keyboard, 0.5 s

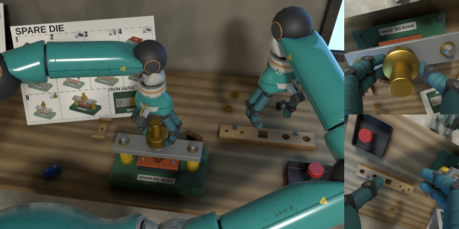R 209 617 611, 0 100 0, -95 0 -31, 59, tips 0 -39 146, 12 38 146, -12 37 146. L -60 697 636, 0 100 0, -92 0 40, 47, tips 0 32 146, 12 -32 147, -12 -31 147. Base. Camera 844, -2 70 71, 100 3 0

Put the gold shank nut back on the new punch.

L> f12 x15
